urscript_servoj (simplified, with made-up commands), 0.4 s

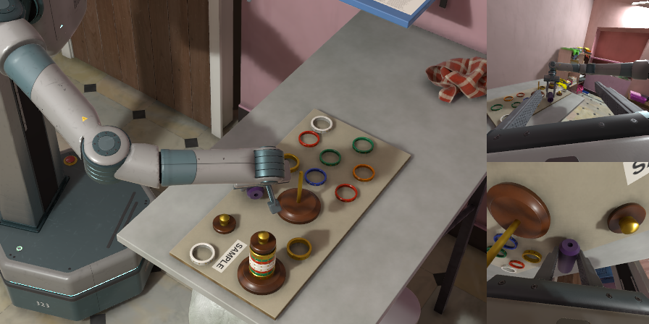R joints 71 37 -73 59 -72 89 84, 684 -254 45, -23 50 -83, -91 -42 0, 42. L joints 68 75 -75 127 -14 26 -67, 499 147 318, 21 -98 -7, -92 -22 32, 128. Torso joints 685. Camera 988 -1554 1510, -17 67 -72, 97 26 1
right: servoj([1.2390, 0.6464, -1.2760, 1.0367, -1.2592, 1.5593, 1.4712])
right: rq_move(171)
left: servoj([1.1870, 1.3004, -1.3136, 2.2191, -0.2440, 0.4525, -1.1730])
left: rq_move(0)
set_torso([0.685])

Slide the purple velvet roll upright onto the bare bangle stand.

right: servoj([1.3520, 0.6758, -1.3107, 1.2033, -1.4079, 1.5330, 1.4807])
right: rq_move(181)
